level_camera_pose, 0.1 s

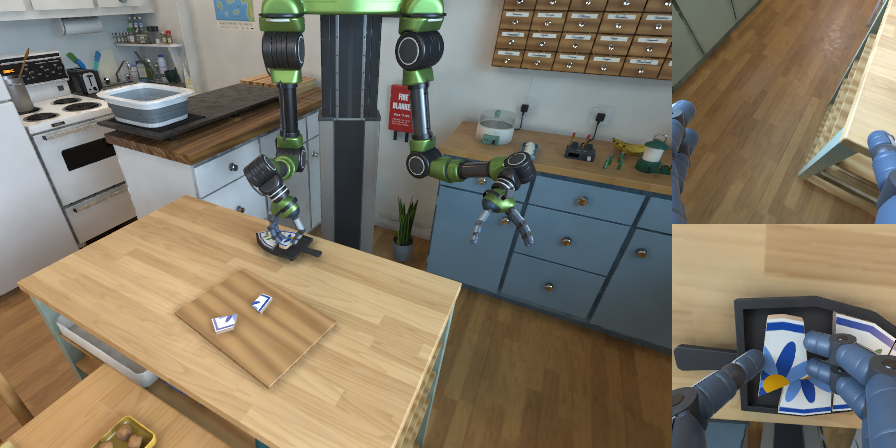R -156 673 987, 0 100 -2, -95 0 32, 29, tips 0 -23 144, 12 23 146, -12 24 146. L 467 604 879, -5 66 -75, -99 5 11, 126, tips 0 75 145, 12 -74 147, -12 -74 147. Base. Camera 1591, 0 53 85, 100 0 0
R461668497500600498405500532029t500500500i500500500m500500500 L617651470495566425401505511126t500500500i500500500m500500500 B500500500

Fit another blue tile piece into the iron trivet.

R461669497500600499406500534015t500507498i500493498m500493498 L617651470495566425401504511126
